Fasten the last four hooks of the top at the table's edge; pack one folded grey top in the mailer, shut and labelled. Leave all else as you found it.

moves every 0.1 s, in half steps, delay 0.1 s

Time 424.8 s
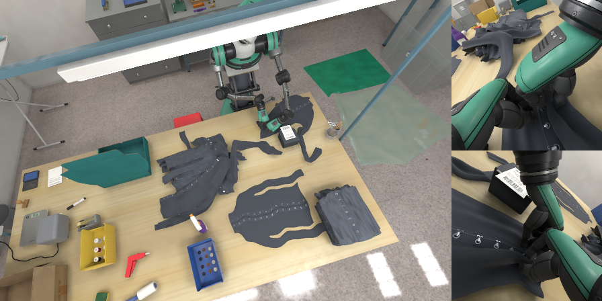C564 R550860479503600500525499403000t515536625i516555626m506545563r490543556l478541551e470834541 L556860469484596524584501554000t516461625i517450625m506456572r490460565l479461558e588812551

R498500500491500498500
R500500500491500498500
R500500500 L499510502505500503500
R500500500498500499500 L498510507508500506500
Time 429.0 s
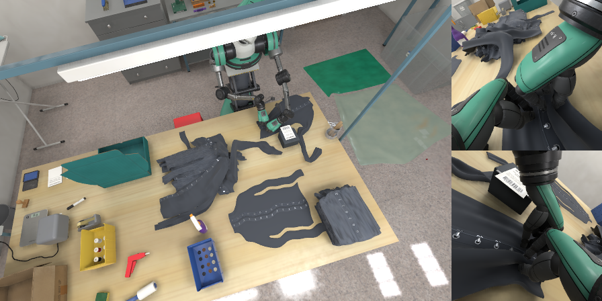C564 R550860478504600499525498403000t515535625i516554626m506545563r490543556l478541551e470835541 L556860469484596524584501554000t517461625i517450625m506456572r490460565l479461558e588812551

R498498509491500498500
R498500507t501515495i502486495m500500502r500499502l500499501
R498500507t500503498i500500498m500499505r500498506l500499503
R497500505t500494499i499511500m500497508l501498507
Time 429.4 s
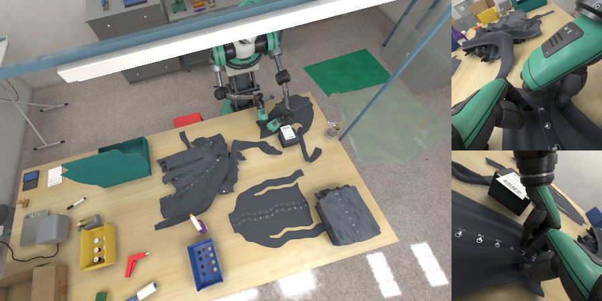C564 R550859480505600494524492403000t515536625i516555626m506545563r490542556l478541551e467836542 L556860469484596524584501554000t517461625i517450625m506456572r490460565l479461558e588812551

R499498504t500493499i499510499m500499508l501499505
R499498504t500492500i499509499r500500502
R499498504t500496500i500503499m500501503r500500502l500500502
R499500504t500499500m500500502
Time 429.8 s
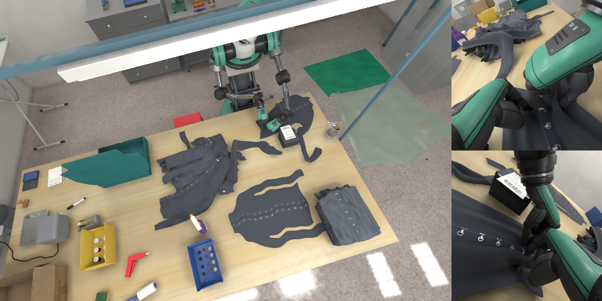C564 R550859481505600494524493403011t515528624i515565625m506544573r490541562l479539557e466836543 L556860469484596524584501554000t517461625i517450625m506456572r490460565l479461558e588812551

R499500502t500501500r500500502l500500502
R499500502r500500502
R500500500
Rr500500502
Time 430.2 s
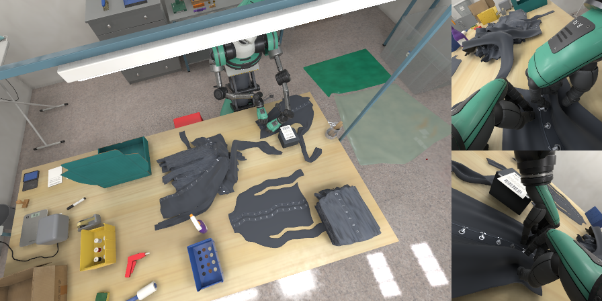C564 R549859482505600494525493403011t515529624i515565625m506543574r490541564l478539559e466836543 L556860469484596524584501554000t517461625i517450625m506456572r490460565l479461558e588812551

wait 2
R500502500t500504500i500497500
R499502502
Rt500504500
Rt500504500i500497500
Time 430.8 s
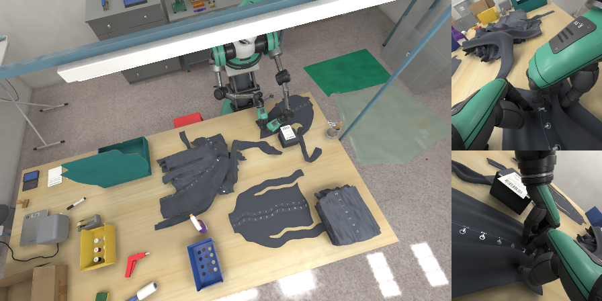C564 R549859482505600494525493403007t515532624i516563625m506543574r490541566l479539559e466837543 L556860469484596524584501554000t517461625i517450625m506456572r490460565l479461558e588812551

R500502500t500504500
Rt500504500i500497500
Rt500504500i500496500
Rt499504500
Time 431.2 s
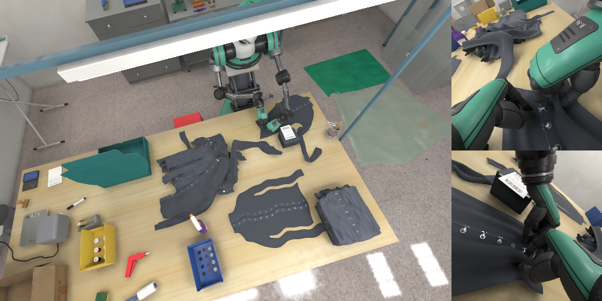C564 R549859483505600494525493403002t515536624i516561625m506543574r490541566l479539559e466837543 L556860469484596524584501554000t517461625i517450625m506456572r490460565l479461558e588812551

Rt500505500i501495500
Rt500506500i501494500
Rt500506500
Rt500509499i501492499
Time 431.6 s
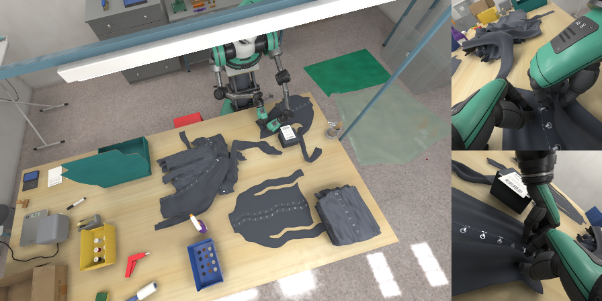C564 R549859483505600494525493403000t515538625i516560626m506543574r490541566l479539559e466837543 L556860469484596524584501554000t517461625i517450625m506456572r490460565l479461558e588812551

Rt500507498i501494498
Rt500509497i501490497m500500498r500500498l500500499
hold
R501500498t500503498i501495498m500500499
